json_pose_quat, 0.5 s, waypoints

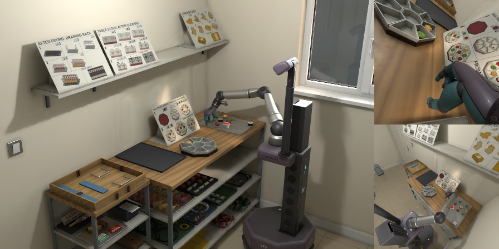R 648 -18 78, 0 1 -100, 36 93 1, 28, tips 15 17 124, 15 77 125, 6 43 74, -10 41 65, -22 40 58. Base. Camera -1119 2803 1406, 53 -76 -37, -82 -57 0
{"arm": {"position": [0.648, -0.018, 0.078], "rotation": [0.002, -0.183, -0.983, -0.003], "gripper": 0.028, "thumb": [0.015, 0.017, 0.124], "index": [0.015, 0.077, 0.125], "middle": [0.006, 0.043, 0.074], "ring": [-0.010, 0.041, 0.065], "little": [-0.022, 0.040, 0.058]}, "base": [0.000, 0.000, 0.000]}

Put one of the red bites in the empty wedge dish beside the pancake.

{"arm": {"position": [0.673, -0.170, 0.066], "rotation": [0.000, -0.378, -0.926, -0.003], "gripper": 0.029, "middle": [0.006, 0.044, 0.073], "little": [-0.022, 0.039, 0.059]}}
